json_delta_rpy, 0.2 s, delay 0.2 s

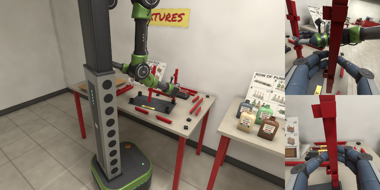R 501 -91 933, 90 39 -20, 40 -92 1, 14, tips 0 -15 144, 12 16 146, -12 15 146. L 277 -48 986, 50 -82 -28, -83 -54 13, 14, tips 0 16 145, 12 -14 146, -12 -14 146. Base. Camera -483 -1008 1477, 52 73 -44, 82 -57 1

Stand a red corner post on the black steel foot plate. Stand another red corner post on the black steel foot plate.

{"right": {"position": {"x": 0.0, "y": -0.7, "z": -5.3}, "grip": 0.00}, "left": {"grip": 0.00}}
